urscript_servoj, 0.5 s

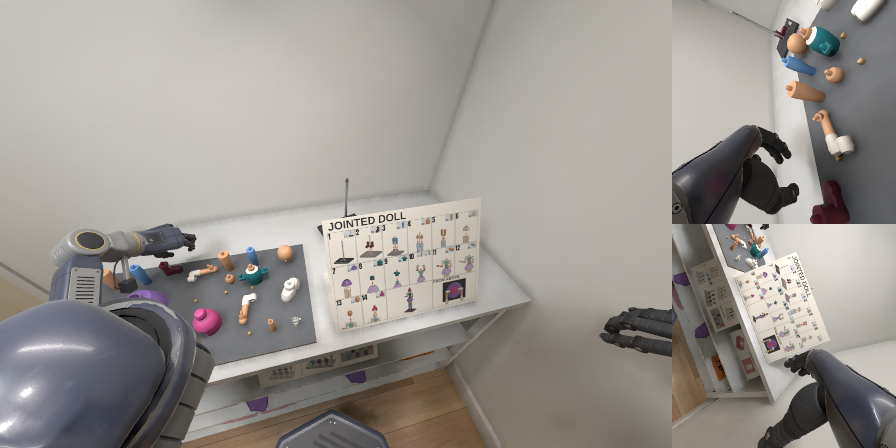R joints 91 65 -45 114 98 -101 -49, 358 -362 254, 30 -17 -94, 51 86 0, 96, tips 15 -12 123, 21 106 124, 4 106 125, -13 107 122, -28 104 102. L joints 107 51 -58 78 79 -70 -90, 356 641 83, 31 43 -85, -85 52 -5, 35, tips 15 -22 124, 24 -72 126, 7 -72 125, -10 -40 66, -22 -39 60. Torso joints 481. Base. Camera 109 30 608, 69 27 -68, 36 -93 0
servoj([1.5878, 1.1412, -0.7840, 1.9827, 1.7029, -1.7549, -0.8598]) # right
rq_move(0) # right
set_thumb([0.015, -0.012, 0.123]) # right
set_index([0.021, 0.106, 0.124]) # right
set_middle([0.004, 0.106, 0.125]) # right
set_ring([-0.013, 0.107, 0.122]) # right
set_little([-0.028, 0.104, 0.102]) # right
servoj([1.8636, 0.8952, -1.0108, 1.3597, 1.3709, -1.2270, -1.5778]) # left
rq_move(161) # left
set_thumb([0.015, -0.022, 0.124]) # left
set_index([0.024, -0.072, 0.126]) # left
set_middle([0.007, -0.072, 0.125]) # left
set_ring([-0.010, -0.040, 0.066]) # left
set_little([-0.022, -0.039, 0.060]) # left
set_torso([0.481])
set_base([0.000, 0.000, 0.0000])

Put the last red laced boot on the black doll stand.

servoj([1.5885, 1.1385, -0.7858, 1.9834, 1.7008, -1.7544, -0.8616]) # right
servoj([1.8298, 0.7861, -0.7007, 1.2677, 1.2793, -1.3948, -1.9593]) # left
rq_move(160) # left
set_middle([0.007, -0.073, 0.126]) # left
set_ring([-0.010, -0.040, 0.065]) # left
set_little([-0.021, -0.040, 0.059]) # left
set_torso([0.482])
